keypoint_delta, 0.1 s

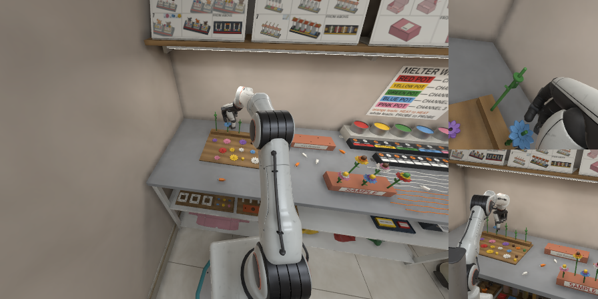R 27 600 834, 0 100 0, -41 0 91, 32, tips 22 30 158, 22 103 160, 9 62 105, -14 57 93, -30 56 84. Base. Camera 688, 0 71 71, 100 0 0

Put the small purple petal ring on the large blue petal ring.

R499482500499501504503501496t500500500i500500500m500500500r499500501l500500501 B500500500
